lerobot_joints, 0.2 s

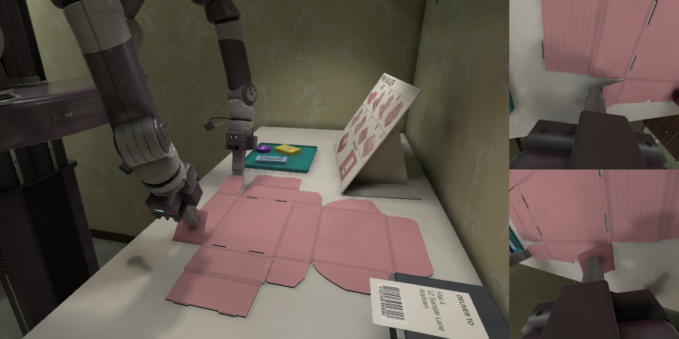R joints -2 19 76 71 69 32 -62, 365 -70 47, -1 49 -87, -2 -87 -49, 0. L joints 14 28 62 79 48 22 -62, 367 201 27, -1 -29 -96, -1 -96 29, 0. Torso joints 814. Base. Camera 647 -552 365, -27 89 -37, 96 28 -3
{"right_j1.pos": -1.5, "right_j2.pos": 19.3, "right_j3.pos": 76.1, "right_j4.pos": 71.0, "right_j5.pos": 68.5, "right_j6.pos": 32.1, "right_j7.pos": -62.4, "right_grip.pos": 0, "left_j1.pos": 14.0, "left_j2.pos": 28.1, "left_j3.pos": 62.2, "left_j4.pos": 79.2, "left_j5.pos": 48.5, "left_j6.pos": 21.8, "left_j7.pos": -61.6, "left_grip.pos": 0, "t1.pos": 813.5, "forward.pos": 0.0, "left.pos": 0.0, "turn_left.pos": 0.0}

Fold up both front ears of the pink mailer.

{"right_j1.pos": -4.1, "right_j2.pos": 23.2, "right_j3.pos": 77.9, "right_j4.pos": 66.3, "right_j5.pos": 72.4, "right_j6.pos": 31.4, "right_j7.pos": -63.8, "right_grip.pos": 0, "left_j1.pos": 14.0, "left_j2.pos": 28.1, "left_j3.pos": 62.3, "left_j4.pos": 79.2, "left_j5.pos": 48.6, "left_j6.pos": 21.9, "left_j7.pos": -61.6, "left_grip.pos": 1, "t1.pos": 813.5, "forward.pos": -0.1, "left.pos": -0.2, "turn_left.pos": 0.0}
